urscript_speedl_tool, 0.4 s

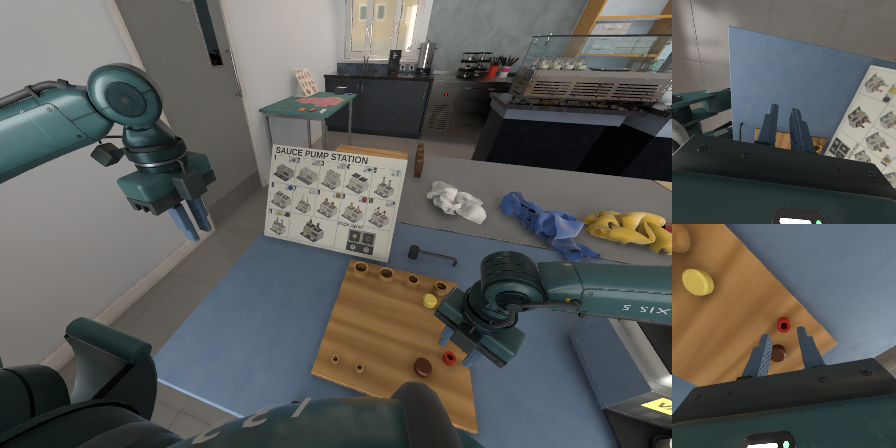R 227 450 182, 0 100 0, 64 0 -77, 36. L -245 257 305, 0 100 0, 34 0 94, 17. Base. Camera 517, 0 63 78, 100 0 0

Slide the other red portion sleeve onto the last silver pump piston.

speedl(in_tool([0.005, 0.001, 0.037, 0.00, 0.00, 0.00]), a=5) # right
rq_move(171) # right
speedl(in_tool([0.000, 0.000, 0.000, 0.00, 0.00, 0.00]), a=5) # left
rq_move(215) # left
set_base([0.000, 0.000, 0.000])
